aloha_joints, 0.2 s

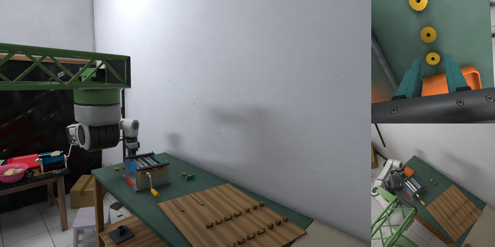R joints -85 76 85 70 -75 -89 29, 725 415 47, 0 0 -100, 24 97 0, 38. Torso joints 353. Base. Camera -2 -701 569, 72 67 -21, 69 -73 4
[-1.482, 1.319, 1.489, 1.225, -1.307, -1.558, 0.508, 0.40, 0.353, 0.000, 0.000, 0.000]

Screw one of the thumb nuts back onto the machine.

[-1.480, 1.306, 1.494, 1.216, -1.297, -1.548, 0.513, 0.41, 0.353, 0.000, 0.000, 0.000]
